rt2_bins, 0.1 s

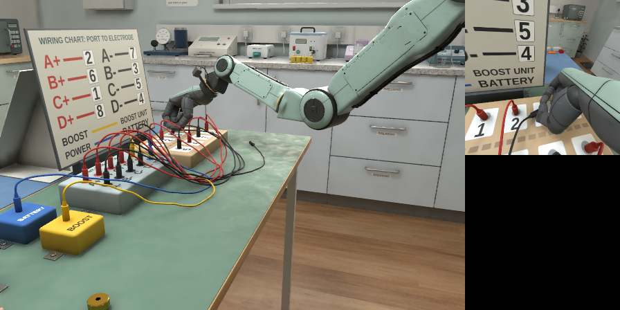R 814 -209 771, 24 44 -86, 88 -47 0, 0, tips 22 47 128, 25 62 130, 8 53 82, -13 50 73. Base. Camera 235 881 1084, 31 -90 -30, -94 -33 1

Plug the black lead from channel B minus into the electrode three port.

0 128 128 126 128 128 128 254 128 128 128 128 128 128 128 128 128 128 128 128 128 128 128
